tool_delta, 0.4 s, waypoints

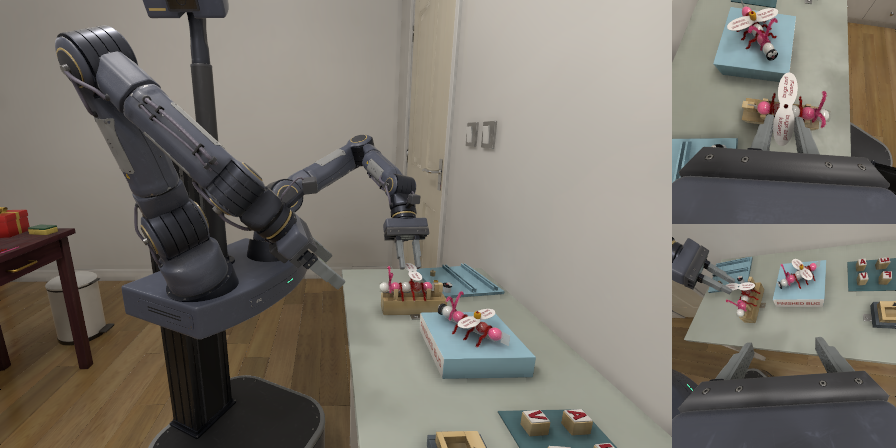R -11 243 616, 66 70 27, 24 15 -96, 89. L 190 328 851, 4 80 -60, -100 0 -7, 29. Base. Camera 442, 0 25 97, 100 0 0

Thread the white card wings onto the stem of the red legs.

R500500500 L497502507500500500499 B500500500
